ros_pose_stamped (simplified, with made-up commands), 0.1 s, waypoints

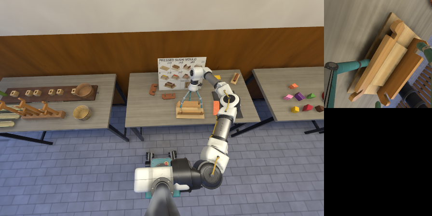R 571 -285 49, -43 3 -90, -90 6 43, 143, tips 0 -25 199, 90 52 197, -90 52 197. Base. Camera 80 -11 1021, 43 -2 -90, -5 -100 0
pose: {position: {x: 0.5708, y: -0.2854, z: 0.0489}, orientation: {x: 0.665, y: -0.713, z: -0.162, w: 0.151}}
gripper: {position: 0.1427}
thumb: {thumb_x: 0.0000, thumb_y: -0.0254, thumb_z: 0.1989}
index: {index_x: 0.0902, index_y: 0.0518, index_z: 0.1969}
middle: {middle_x: -0.0900, middle_y: 0.0520, middle_z: 0.1968}
base: {forward: 0.0000, left: 0.0000, turn_left: 0.000}

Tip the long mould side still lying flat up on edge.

pose: {position: {x: 0.5542, y: -0.2844, z: 0.0637}, orientation: {x: 0.665, y: -0.713, z: -0.164, w: 0.152}}
gripper: {position: 0.1440}
thumb: {thumb_x: 0.0000, thumb_y: -0.0284, thumb_z: 0.1999}
index: {index_x: 0.0903, index_y: 0.0523, index_z: 0.1968}
middle: {middle_x: -0.0904, middle_y: 0.0522, middle_z: 0.1966}
base: {forward: -0.0005, left: -0.0001, turn_left: 0.000}
